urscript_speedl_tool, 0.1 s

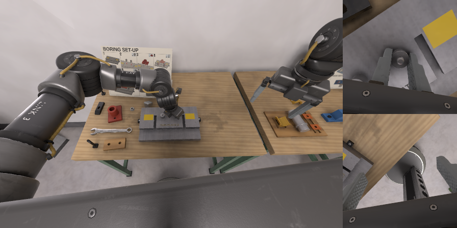R 337 330 254, 0 100 1, 84 0 -55, 110. L 25 579 383, 21 95 23, 73 0 -68, 25. Base. Camera 642, 0 83 56, 100 0 0

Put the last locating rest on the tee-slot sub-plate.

speedl(in_tool([0.000, 0.000, 0.000, 0.00, 0.00, 0.00]), a=5) # right
rq_move(0) # right
speedl(in_tool([0.000, 0.000, 0.000, 0.00, 0.00, 0.00]), a=5) # left
rq_move(170) # left
set_base([0.000, 0.000, 0.00])
